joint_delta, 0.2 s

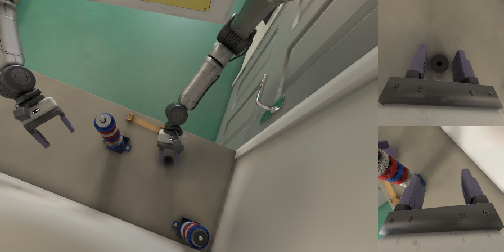R joints -36 37 -6 119 69 -28 128, 285 -255 180, 60 59 -55, 70 -71 0, 67. L joints -25 3 -30 88 104 28 80, 288 73 30, 84 -3 -55, -4 -100 0, 46. Torso joints 562. Base. Camera 459 55 841, -36 9 -93, -9 99 13

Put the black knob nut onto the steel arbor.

L503498501488485497518497 B500500500
